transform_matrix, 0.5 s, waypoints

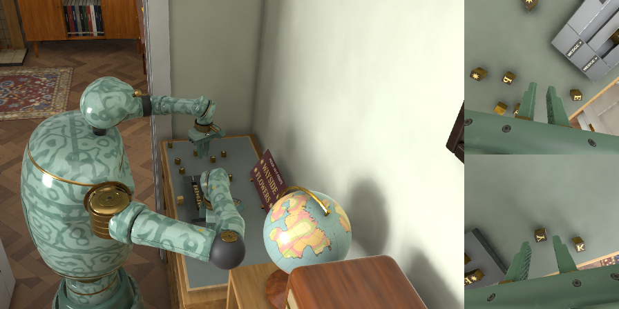R 397 -148 903, 0 0 -100, -31 -95 0, 35. L 480 249 927, 0 1 -100, -94 -33 0, 17. Base. Camera 58 -1117 1941, 30 76 -58, 94 -33 5
right matrix: 0.949 -0.314 0.002 0.397 -0.314 -0.949 0.001 -0.148 0.001 -0.002 -1.000 0.903; gripper: 0.035
left matrix: 0.329 -0.944 -0.005 0.480 -0.944 -0.329 0.006 0.249 -0.007 0.003 -1.000 0.927; gripper: 0.017
base: 0.000 0.000 0.000

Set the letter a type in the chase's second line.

left matrix: 0.700 -0.678 -0.225 0.503 -0.650 -0.735 0.196 0.309 -0.298 0.009 -0.955 0.930; gripper: 0.033
